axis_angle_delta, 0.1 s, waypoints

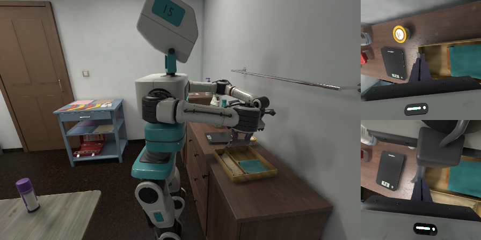R 423 138 119, 16 40 -90, 29 -89 -34, 2. L 502 163 117, -7 34 -94, 29 -89 -35, 4. Base. Camera 209 -813 588, -11 93 -35, 99 11 -2

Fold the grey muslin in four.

right position: 0.9 -2.6 -1.7; rotation: -0.29 0.95 -0.07 0.2; gripper: 0.0
left position: 0.9 -2.6 -1.7; rotation: -0.28 0.92 -0.26 0.2; gripper: 0.0
base: 0.0 0.0 0.0
